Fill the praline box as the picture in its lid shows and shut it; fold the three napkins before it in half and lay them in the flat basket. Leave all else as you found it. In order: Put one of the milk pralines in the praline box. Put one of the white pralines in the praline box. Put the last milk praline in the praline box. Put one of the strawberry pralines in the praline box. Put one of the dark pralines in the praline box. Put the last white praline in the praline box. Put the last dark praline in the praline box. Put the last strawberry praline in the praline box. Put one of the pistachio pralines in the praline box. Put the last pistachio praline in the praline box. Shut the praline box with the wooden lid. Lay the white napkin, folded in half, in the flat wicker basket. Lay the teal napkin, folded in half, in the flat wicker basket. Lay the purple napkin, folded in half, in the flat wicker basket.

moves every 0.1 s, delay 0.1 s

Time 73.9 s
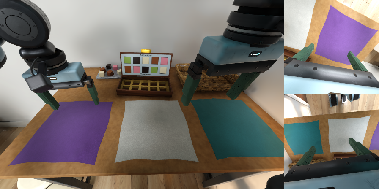C544 R535544292500600500401500485110e608510281 L443562305501600499401501485110e381518263 E490543

hold
E500510
E502533
E503559
E503571
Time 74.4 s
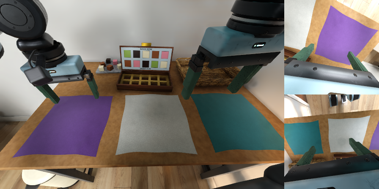C548 R535542293500600500401500486110e608508282 L444561306501600499401501486110e381516264 E490547

E503561
hold
hold
hold
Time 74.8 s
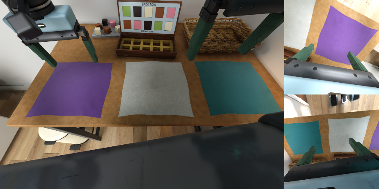C562 R536538296500600500401500487110e608504284 L445556310501600499401501487110e381512269 E491561

hold
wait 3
E493497
E472485
E440466
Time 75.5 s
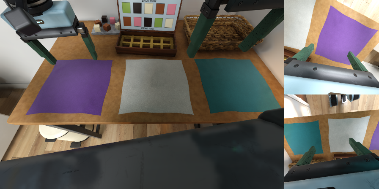C562 R535538297500600500401500485110e608504286 L443556310501600499401501485110e381512267 E490561

E407447
E382433
E372428
E379432
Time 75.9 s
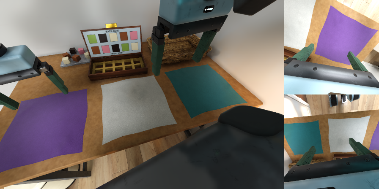C549 R507542304500600500415500448110e578508323 L418560280501600500415501448110e377516217 E467548

E403445
E438464
hold
hold
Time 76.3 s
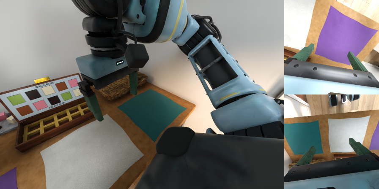C536 R478546302500600500441500420110e537513345 L404565246501600500441501420110e390520172 E445536

hold
hold
hold
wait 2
R500497500e496504502 L500497500e500503501
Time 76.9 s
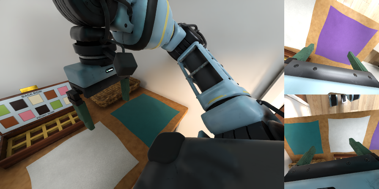C535 R475547301500600500444500417110e532513347 L404566242501600500444501417110e393521167 E443534

R501491500e490509503 L500491500e498506502
R501485500e487507503 L500485500e498504503
R500480500e487501501 L501480500e499498504
R500476500500500501500e488497499 L501475500e501493504
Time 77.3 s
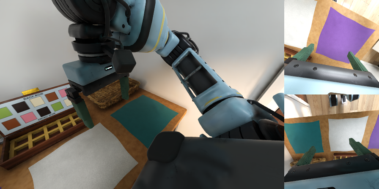C535 R474546301500600500444500417110e528520348 L403565242501600500444501417110e391527169 E443534

R500476499e489495498 L500476500e501493504
R500479500e492491498 L500479500e501492503
R500479500e497485498 L500479500e502489502
R500478500e500480497 L500477500e502487502
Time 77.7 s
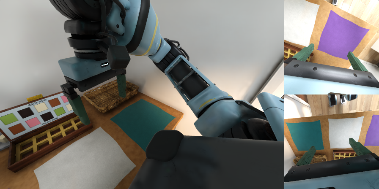C535 R472545303499600500444500417110e521526349 L400563244501600500444501417110e389532173 E443534

R500481500e501482498 L500482500e502489502
R500483500e501482498 L500484500e502489502
R500480500e502478498 L500480500e502487502
R500477500e502477497 L500477500e502486503
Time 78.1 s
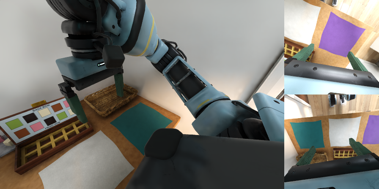C535 R470545304499600500444500417110e520528350 L399564245500600500444500417110e388536174 E443534

R500481500e501480498 L500481500e502488502
R500481500e501481498 L500481500e502489502
R499481500e502479498 L500480501e503489503
R499484500e503480498 L500484500e503490502
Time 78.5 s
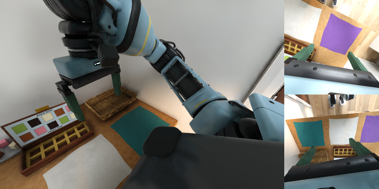C535 R468546306499600500444500417110e518527350 L396564247500600500444500417110e387540178 E443534

R500490500e503485499 L500491500e502496502
R500497501500500499500 L500498500500500499500e501504502
Le500506501
hold
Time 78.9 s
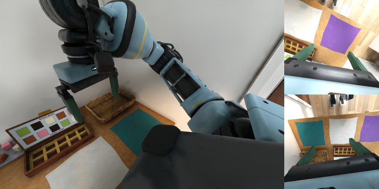C535 R466548307500600500444500417110e518528351 L395567248501600500444501417110e386544180 E443534

hold
hold
E501500
E515503
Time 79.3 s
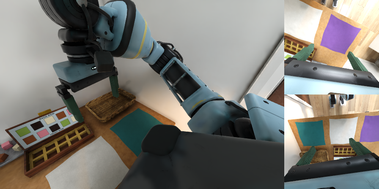C535 R466548307500600500444500417110e518528351 L395566248501600500444501417110e386545180 E443534

L500500500 E542507
E577513
E607518
E626521
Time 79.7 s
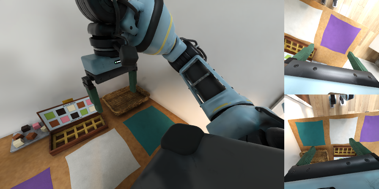C538 R489547312500600500423500436110e550527340 L404566274501600500424501436110e377544211 E458537

E630522
E619520
E594515
E558509
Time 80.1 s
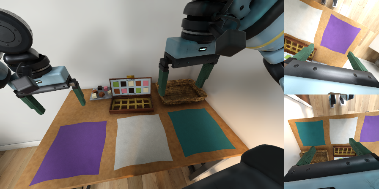C543 R531545304500600500401500483110e599525297 L439564314501600499401501483110e385542273 E489542

hold
hold
hold
hold
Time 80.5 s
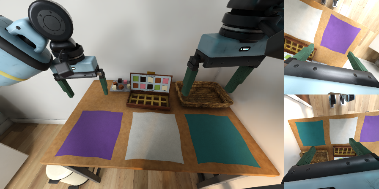C544 R539545300500600500400500493110e605525287 L448563319501600499400501492110e389542283 E494543

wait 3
B506502495
B516506485
B528511474
R498501504 B540515465
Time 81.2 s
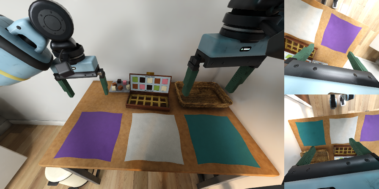C543 R539545300500600500400500493110e605525288 L448563319501600500400501492110e389542288 E494543

B549518458
B554520452
B557520449
B557520449
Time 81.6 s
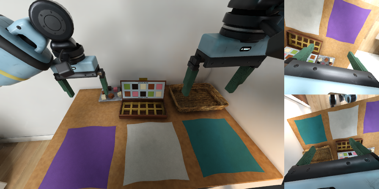C544 R539545300500600500400500493110e606525288 L448563319501600499400501492110e390541289 E494543

B555519452
B550518456
B541515463
B530511472
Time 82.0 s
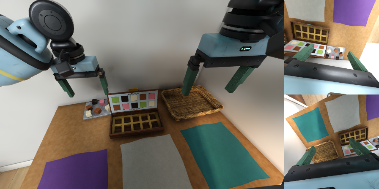C544 R539545300500600500400500493110e606524287 L448563319501600499400501492110e390541286 E494543

B519507482
B508503492
hold
hold
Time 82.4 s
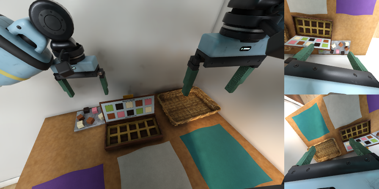C544 R539545300500600500400500493110e605524286 L448563319501600499400501492110e389541283 E494543

hold
hold
hold
L498501501500502500500
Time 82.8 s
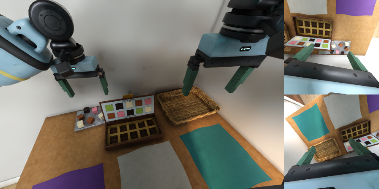C544 R538545300500600500400500493110e605525287 L448563319501600499400501492110e389541283 E494543

L495503502500505500494e494496496
L490507504500509500500e490492493
L486509506500512500489e489492492
L484511508500514500500e489494492
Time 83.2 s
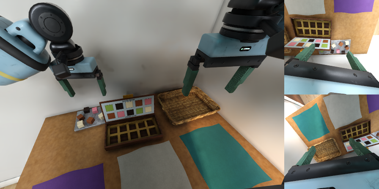C544 R538545300500600500400500493110e605525287 L445566321501600499400501503099e386539281 E494543

L483511508501515500494e488494491
L483512507501515501500e490494492
L483511507500516501495e491492492
L483512508500516500500e491493492
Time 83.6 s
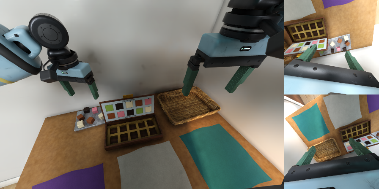C544 R538545300500600500400500493110e605525287 L438571324500600500403500526087e381536277 E494543

L483512508500515500495e491496492
L483511508500515500500e493501494
L484511508501516500493e494503495
L486513507500515500500
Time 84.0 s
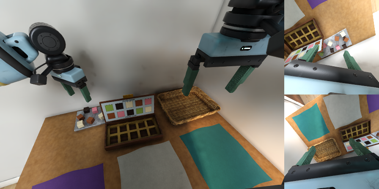C544 R538544300500600500400500493110e605524287 L430576328500600500412500548076e377536274 E494543

L488513507500515500493
L491513506500516501500
L493513506500516501494
L494514506500515500500
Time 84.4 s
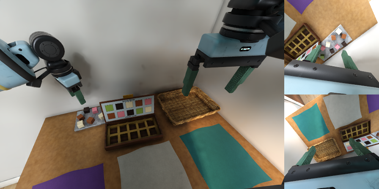C544 R538545300500600500400500493110e605525287 L426582331500600500426500568063e377539274 E494543

L495513505500515500493
L494513505500515500500
L494514506500516500493
L494514506500516500500
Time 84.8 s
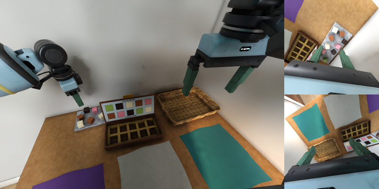C544 R538545300500600500400500493110e605525287 L423588333500600500444500583049e376542274 E494543

L495513506500515500494
L495513505500514500500
L495512505500513500500
L496509504500510500500
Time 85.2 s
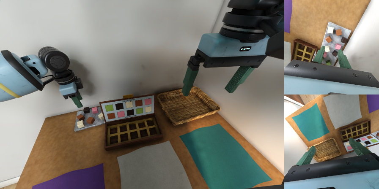C544 R538545300500600500400500493110e605525287 L421593336500600500465500594042e377545274 E494543

L498505502501506500500
L499502501501503500500
L499500500500501500497
hold
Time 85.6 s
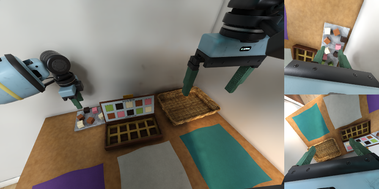C544 R538545300500600500400500493110e605525287 L420595337500600500473500596042e377546274 E494543

hold
hold
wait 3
L501500500
hold
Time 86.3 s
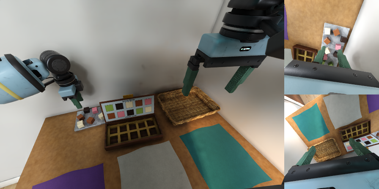C544 R538545300500600500400500493110e605525287 L420595337500600500473500596039e377546274 E494543

hold
L500500499
hold
L500500500500499500500
L500501500500498500500e500497500
